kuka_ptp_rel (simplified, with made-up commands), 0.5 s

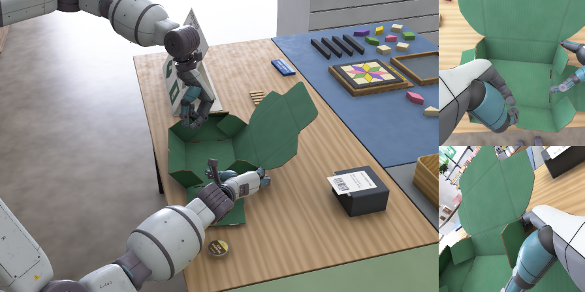R joints 37 34 -33 91 69 -28 53, 754 -94 42, 13 93 -35, 96 -20 -18, 119, tips 18 -24 146, 29 139 148, 6 141 148. L joints 102 39 -100 95 92 -66 74, 668 56 147, -55 -37 -74, -77 -12 63, 0, tips 23 -45 149, 25 -70 150, 9 -53 89. Torso joints 523. Base. Camera 302 -1141 941, 29 76 -58, 92 -38 -4

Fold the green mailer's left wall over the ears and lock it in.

R: PTP_REL {A1 -0.09, A2 0.01, A3 -0.07, A4 -0.13, A5 0.22, A6 0.10, A7 -0.21}
R: SET_index({index_x 0.7, index_y 1.1, index_z 0.0})
L: PTP_REL {A1 -0.07, A2 7.86, A3 1.99, A4 2.24, A5 2.61, A6 1.49, A7 13.23}
L: GRIP(20.0)
L: SET_thumb({thumb_x -0.5, thumb_y 10.0, thumb_z 3.5})
L: SET_index({index_x -1.5, index_y -10.1, index_z 4.3})
L: SET_middle({middle_x 0.0, middle_y -0.4, middle_z 2.0})
